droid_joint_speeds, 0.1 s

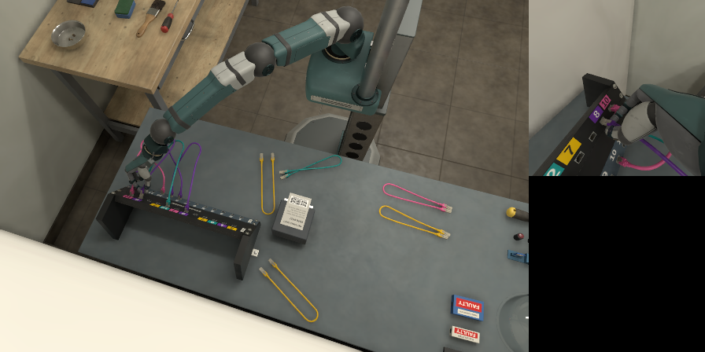R joints -51 72 35 29 60, 560 679 982, -20 59 -78, 98 11 -16, 2, tips 15 33 124, 16 57 125, 7 44 62. Torso joints 674. Base. Camera -4 933 2090, 16 -35 -93, -95 -30 -5

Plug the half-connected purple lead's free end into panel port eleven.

[0.00, -0.06, 0.13, -0.09, -0.18, 1.00, 0.000, 0.000, 0.000, 0.000, 0.000, 0.000, 0.000, 0.000, 0.000, 0.000, 0.000, 0.000, 0.00]
